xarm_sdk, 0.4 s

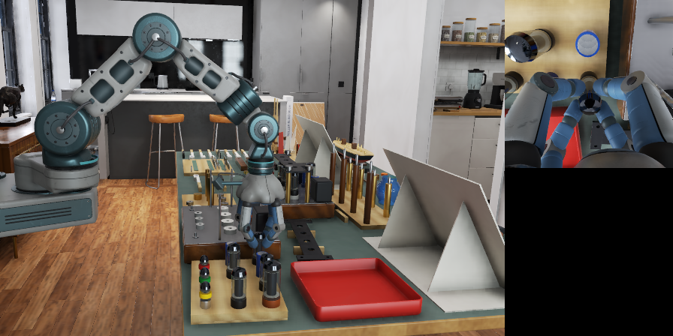R 457 -348 83, 0 0 -100, 95 32 0, 23, tips 0 -19 157, 21 0 157, 0 22 157, -21 0 157. Base. Camera -113 -1197 470, 53 82 -21, 84 -54 2
arm.set_servo_cartesian([456.9, -347.9, 82.7, -179.9, 0.1, 108.9])
arm.set_gripper_position(120)
arm.move_thumb(0.0, -19.4, 157.2)
arm.move_index(21.0, 0.0, 157.2)
arm.move_middle(0.0, 22.2, 157.2)
arm.move_ring(-20.8, 0.0, 157.2)
base.move(0.0, 0.0, 0.0)

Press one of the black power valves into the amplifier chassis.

arm.set_servo_cartesian([457.0, -348.0, 93.6, -180.0, 0.1, 108.9])
arm.set_gripper_position(37)
arm.move_thumb(0.0, 13.3, 134.5)
arm.move_index(-24.2, 0.0, 120.1)
arm.move_middle(0.0, -24.5, 119.4)
arm.move_ring(24.5, 0.0, 120.1)
